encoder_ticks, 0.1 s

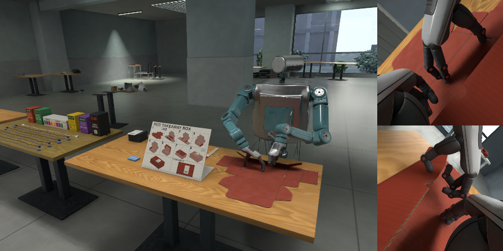R joints 65 16 -55 59 81 -67 -59, 579 -58 765, 2 2 -100, 10 99 2, 96, tips 15 -9 123, 21 106 124, 5 105 125. L joints 46 12 -48 98 15 -88 39, 522 45 779, -11 3 -99, -98 19 11, 25, tips 16 -20 106, 16 -75 108, 6 -43 74. Torso joints 240. Base. Camera 1944 251 1451, -84 -46 -29, -47 88 -3
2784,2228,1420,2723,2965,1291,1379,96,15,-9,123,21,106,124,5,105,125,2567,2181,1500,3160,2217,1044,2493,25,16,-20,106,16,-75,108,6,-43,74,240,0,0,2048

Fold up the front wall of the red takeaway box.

2786,2221,1409,2710,2955,1283,1383,85,17,-8,123,21,106,124,7,99,127,2556,2197,1502,3205,2209,1040,2498,25,17,-19,107,16,-76,108,6,-44,74,240,0,0,2048
